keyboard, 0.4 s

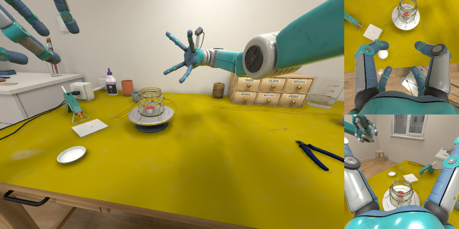R -5 26 526, -89 -4 -45, -36 66 66, 126, tips 0 -105 99, 103 0 101, 0 98 106, -95 0 108. L -185 -11 227, 18 76 63, 80 -48 36, 69, tips 0 42 123, 41 0 123, 0 -41 123, -41 0 123. Camera 282, 0 43 90, 100 0 0

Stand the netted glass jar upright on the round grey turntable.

esc
